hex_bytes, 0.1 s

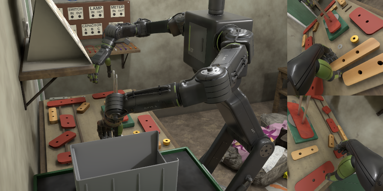R -199 512 1402, 0 100 0, -61 0 -80, 78, tips 14 0 124, 21 94 126, 4 93 125, -13 94 121, -28 93 108. L -107 602 969, 0 100 0, 33 0 -95, 30, tips 15 -24 125, 21 -69 125, 4 -70 125, -12 -70 121, -27 -72 109. Base. Camera 630, 0 40 92, 100 1 0

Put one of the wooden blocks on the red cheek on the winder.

8008008008008008002EF800800800800800800800800800800800800800800800800800800800800800DF280D70979B80087E7DB80084A7E880082080080081A800800800800
